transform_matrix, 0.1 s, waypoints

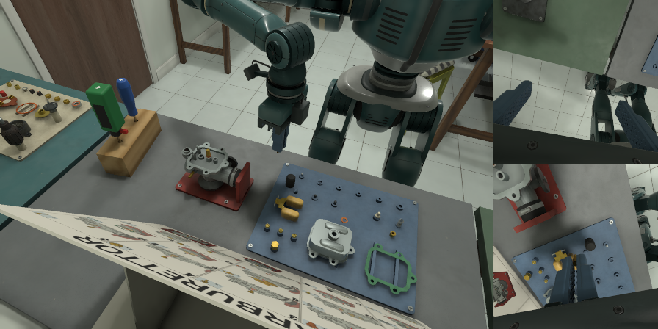R 416 -216 144, 0 1 -100, -98 19 0, 5. L 331 366 308, 0 0 -100, 0 -100 0, 110. Base. Camera 861 -113 563, -63 -25 -73, -37 93 0
right matrix: -0.188 -0.982 0.004 0.416 -0.982 0.188 0.010 -0.216 -0.010 -0.002 -1.000 0.144; gripper: 0.005
left matrix: 1.000 0.001 0.000 0.331 0.001 -1.000 -0.002 0.366 0.000 0.002 -1.000 0.308; gripper: 0.110
base: 0.000 0.000 0.000

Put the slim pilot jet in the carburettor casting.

right matrix: -0.178 -0.984 0.001 0.435 -0.984 0.178 0.007 -0.263 -0.007 0.000 -1.000 0.154; gripper: 0.000
left matrix: 1.000 0.001 0.000 0.332 0.001 -1.000 -0.001 0.366 0.000 0.001 -1.000 0.308
